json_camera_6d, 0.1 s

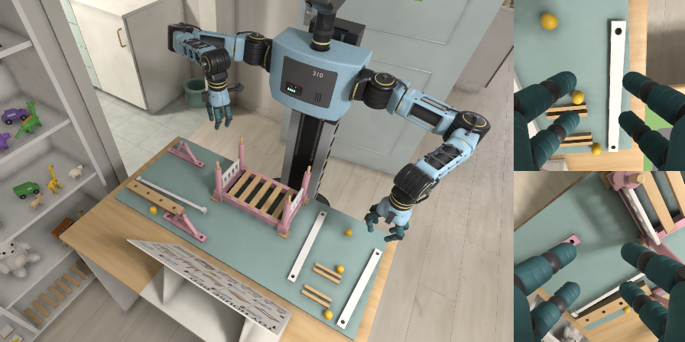R -132 -176 1082, -5 68 73, 44 67 -60, 33, tips 19 -25 131, 19 24 131, -19 25 131, -19 -25 131. L 368 171 914, -4 67 74, 80 47 -38, 34, tips 19 25 131, 19 -25 131, -19 -25 131, -19 25 131. Base. Camera 961, 5 -67 -74
{"right": {"position": [-0.132, -0.176, 1.082], "rotation": [0.896, -0.293, 0.334, 0.441, 0.668, -0.599], "gripper": 0.033, "thumb": [0.019, -0.025, 0.131], "index": [0.019, 0.024, 0.131], "middle": [-0.019, 0.025, 0.131], "ring": [-0.019, -0.025, 0.131]}, "left": {"position": [0.368, 0.171, 0.914], "rotation": [0.604, -0.576, 0.551, 0.796, 0.474, -0.376], "gripper": 0.034, "thumb": [0.019, 0.025, 0.131], "index": [0.019, -0.025, 0.131], "middle": [-0.019, -0.025, 0.131], "ring": [-0.019, 0.025, 0.131]}, "base": [0.000, 0.000, 0.000]}

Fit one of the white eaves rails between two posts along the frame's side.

{"right": {"position": [-0.199, -0.205, 1.060], "rotation": [0.716, -0.487, 0.500, 0.696, 0.552, -0.459], "gripper": 0.034, "thumb": [0.019, -0.026, 0.132], "index": [0.019, 0.025, 0.131], "middle": [-0.019, 0.025, 0.132], "ring": [-0.019, -0.025, 0.132]}, "left": {"position": [0.385, 0.223, 0.957], "rotation": [0.596, -0.577, 0.558, 0.801, 0.466, -0.375], "gripper": 0.034, "thumb": [0.019, 0.025, 0.131], "index": [0.019, -0.025, 0.131], "middle": [-0.019, -0.024, 0.131], "ring": [-0.019, 0.024, 0.131]}, "base": [0.000, 0.000, 0.000]}
